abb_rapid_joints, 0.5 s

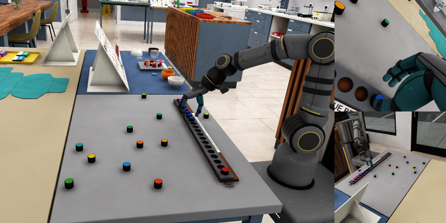R joints 17 -8 -36 124 30 36 -60, 333 -261 846, 0 -1 -100, 97 -26 0, 31, tips 13 18 105, 20 61 106, 6 61 105. Torso joints 363. Base. Camera 700 678 1280, -26 -88 -40, -97 25 7
MoveAbsJ [17.0,-8.0,-36.3,124.0,30.5,36.3,-59.9], vmax, fine, tool0;
g_MoveTo 30.9;
Set_thumb [13.0,17.7,104.5];
Set_index [19.9,61.1,105.6];
Set_middle [5.8,61.2,105.3];
Set_torso [363.3];
Set_base [0.0,0.0,0.0];

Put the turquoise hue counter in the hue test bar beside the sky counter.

MoveAbsJ [12.3,-6.5,-21.5,121.6,19.7,31.1,-35.1], vmax, fine, tool0;
g_MoveTo 30.2;
Set_thumb [12.9,17.4,104.5];
Set_index [19.9,61.0,105.7];
Set_middle [5.8,60.2,105.3];
